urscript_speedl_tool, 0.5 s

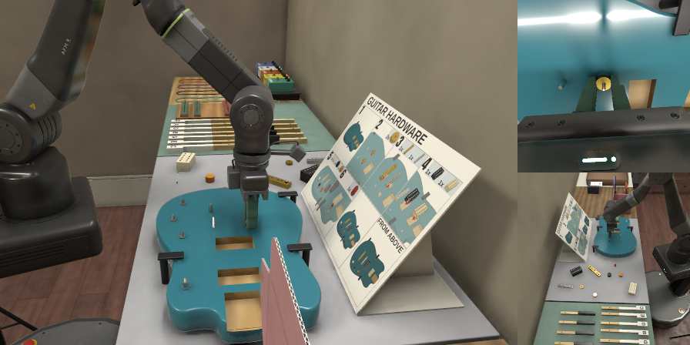R -7 437 692, 0 100 0, 16 0 -99, 20. Camera 1303, 1 43 90, 100 -2 0

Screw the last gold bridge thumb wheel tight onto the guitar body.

speedl(in_tool([0.002, -0.001, -0.031, -0.01, 0.05, 0.00]), a=5)
rq_move(179)
